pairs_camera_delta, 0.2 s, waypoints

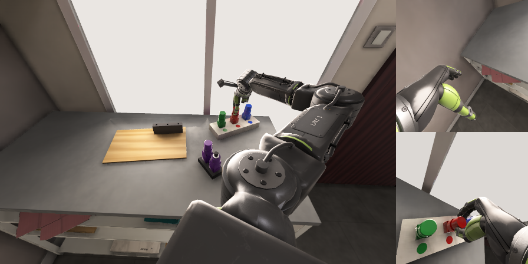R 194 -120 815, 1 74 67, 19 -66 73, 25, tips 14 27 124, 24 66 125, 7 67 125, -10 43 56, -22 42 51. L -548 207 279, 0 75 66, 89 30 -35, 96, tips 15 12 123, 21 -106 124, 4 -106 125, -13 -107 122, -28 -104 102. Base. Head -63 41. Camera 571, 0 -75 -66

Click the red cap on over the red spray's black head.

R: position x=+0 y=+2 z=+2 grip=-15 thumb thumb_x=+1 thumb_y=+20 thumb_z=-6 index index_x=-2 index_y=-11 index_z=-3 middle middle_x=+0 middle_y=-9 middle_z=-3 ring ring_x=+0 ring_y=+0 ring_z=+0 little little_x=+1 little_y=-1 little_z=+0 | L: position x=+0 y=+0 z=+0 | base forward=+0 left=+0 turn_left=+0.0 | head pan=+0.1 tilt=+0.0
